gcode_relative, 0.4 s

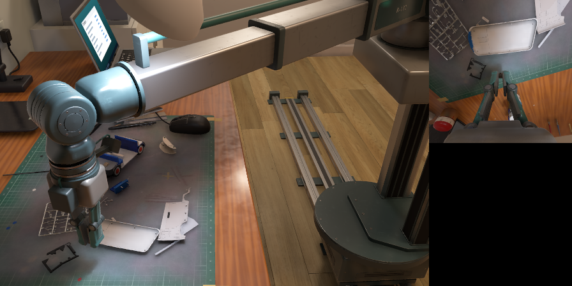R 832 605 66, 0 0 -100, -93 36 0, 8. Camera 655 1093 552, -5 -84 -54, -100 6 0

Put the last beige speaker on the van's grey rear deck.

G91 G1 X0.0 Y-3.9 Z2.2 A0.0 B0.0 C0.0 S5.1
